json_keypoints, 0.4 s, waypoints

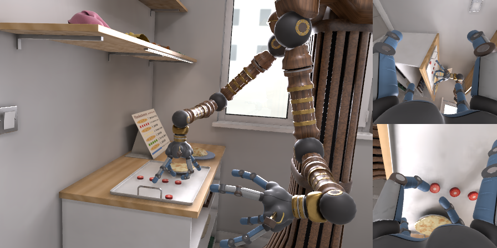R 513 67 35, -1 0 -100, 84 -53 0, 39, tips 0 -30 163, 146 0 158, 0 29 163, -146 0 158. L 239 562 142, 92 -31 -25, 39 62 67, 195, tips 0 110 179, 110 0 179, 0 -110 179, -110 0 179. Base. Camera 213 1417 512, 20 -97 -16, -98 -21 5
{"right": {"points": [513.3, 66.9, 154.7, 487.6, 82.6, 34.8, 537.7, 50.9, 34.6], "thumb": [0.0, -29.6, 162.6], "index": [146.0, -0.1, 157.6], "middle": [0.0, 29.3, 162.9], "ring": [-145.9, 0.0, 157.7]}, "left": {"points": [129.0, 598.3, 172.5, 281.5, 628.8, 214.9, 196.7, 494.3, 69.6], "thumb": [0.0, 109.7, 178.9], "index": [109.7, 0.0, 178.9], "middle": [-0.4, -110.0, 178.8], "ring": [-109.8, 0.0, 178.8]}, "base": [0.0, 0.0, 0.000]}

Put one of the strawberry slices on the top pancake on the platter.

{"right": {"points": [513.0, 65.2, 124.2, 487.1, 81.1, 4.3, 537.6, 49.1, 4.0], "thumb": [0.0, -29.8, 162.6], "index": [145.5, -0.1, 157.9], "middle": [0.0, 29.3, 162.2], "ring": [-145.3, 0.0, 157.9]}, "left": {"points": [128.9, 598.0, 172.8, 281.5, 628.4, 215.2, 196.6, 494.3, 69.6], "middle": [0.0, -109.8, 178.8]}, "base": [0.1, 0.0, 0.000]}
